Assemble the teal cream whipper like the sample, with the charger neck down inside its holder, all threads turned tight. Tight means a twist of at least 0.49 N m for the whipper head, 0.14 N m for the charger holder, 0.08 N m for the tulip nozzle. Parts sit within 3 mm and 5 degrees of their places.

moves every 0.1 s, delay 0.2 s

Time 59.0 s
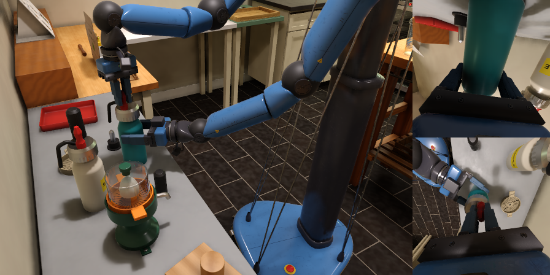C533 R441597454500600500417500445018e506546499 L437625460402509516484500401075e561575440

R500500501500553500500
R500500501500552500500
R500500501500545500500
R500500500500536500500
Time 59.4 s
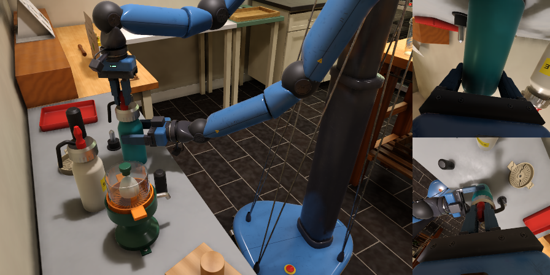C533 R440597454500600500402500522018e506545499 L437625460402509516484500401075e561575440

R501500500500525500500
R501500500500516500500
R501500501500509500500
L500501500500500499500
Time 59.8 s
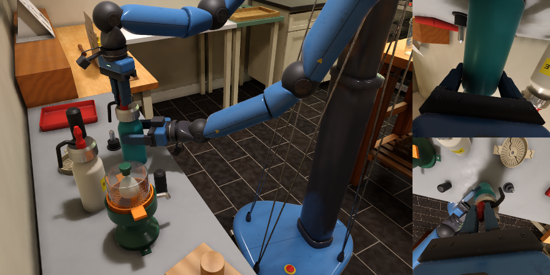C533 R440597454500600500423500564018e506546499 L438625460402508516484500401075e561575440

R500500500
R500500500
R500500500500500500516 L500501500500500499519
hold
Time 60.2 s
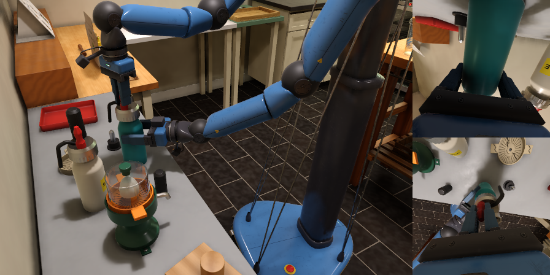C533 R440597454500600500427500568018e506546499 L438625460402508516484500401075e561575440

hold
L500499500
hold
hold
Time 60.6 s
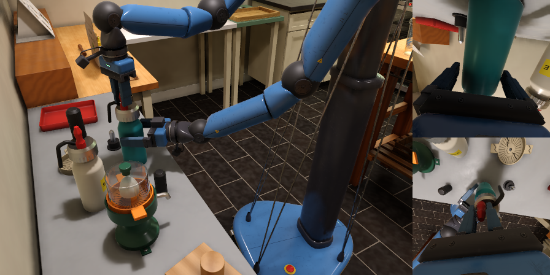C533 R440597454500600500427500568032e506546499 L438625460402509516484500401094e561575440

L501499500
R500496500 L505499499
R500491500 L511499498
R501483500 L520498497
